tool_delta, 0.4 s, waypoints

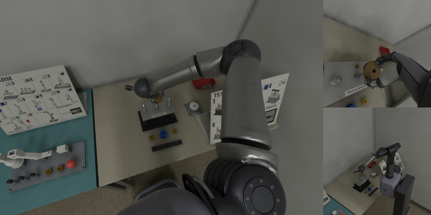R -21 553 413, 0 100 0, 52 0 85, 49, tips 13 8 104, 20 69 105, 5 70 105, -8 35 47. Base. Head -24 57. Camera 745, 0 84 54, 100 0 0

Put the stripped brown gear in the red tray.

R499503502500500500486t501518498i499491499m500491498r500500499 B520425501 E500499
